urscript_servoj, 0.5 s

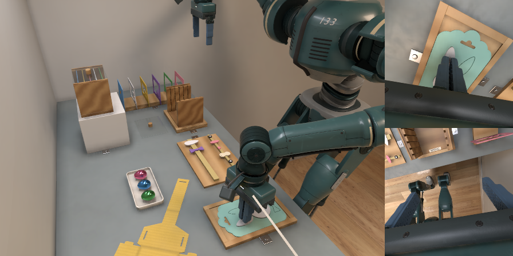R joints -28 133 44 111 -53 83 -135, 389 -245 304, 0 0 -100, 0 -100 0, 110. L joints 84 51 -101 80 -91 74 -139, 521 336 33, 1 0 -100, 21 -98 0, 3. Torso joints 372. Base. Camera 803 724 575, -30 -79 -53, -93 36 -1
servoj([-0.4892, 2.3206, 0.7648, 1.9429, -0.9218, 1.4533, -2.3510]) # right
rq_move(0) # right
servoj([1.4691, 0.8972, -1.7572, 1.3962, -1.5891, 1.2914, -2.4274]) # left
rq_move(248) # left
set_torso([0.372])
set_base([0.000, 0.000, 0.0000])

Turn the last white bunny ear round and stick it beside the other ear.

servoj([-0.4870, 2.3209, 0.7661, 1.9395, -0.9193, 1.4573, -2.3532]) # right
servoj([1.5325, 0.8637, -1.7700, 1.4588, -1.5723, 1.3332, -2.3626]) # left
rq_move(185) # left
set_torso([0.370])
set_base([0.000, 0.000, 0.0001])
